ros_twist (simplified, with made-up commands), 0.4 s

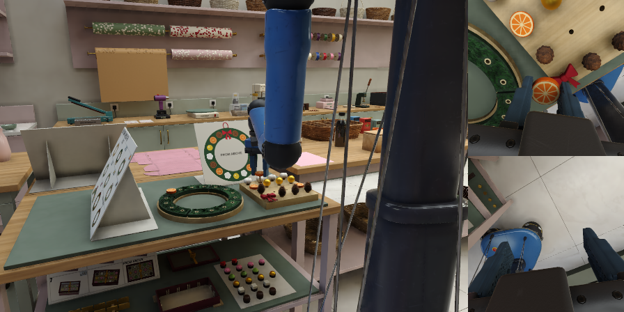R 554 -414 211, 0 0 -100, 0 -100 0, 94. L 424 219 130, 0 -3 -100, -50 -86 2, 35. Base. Camera -683 404 466, 97 -8 -24, -9 -100 -1

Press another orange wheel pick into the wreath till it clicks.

right_twist: {linear: {x: 0.000, y: 0.000, z: 0.000}, angular: {x: 0.00, y: 0.00, z: 0.00}}
right_gripper: {position: 0.094}
left_twist: {linear: {x: -0.087, y: 0.213, z: 0.002}, angular: {x: 0.00, y: 0.00, z: 0.00}}
left_gripper: {position: 0.000}
cmd_vel: {linear: {x: 0.000, y: 0.000}, angular: {z: 0.000}}
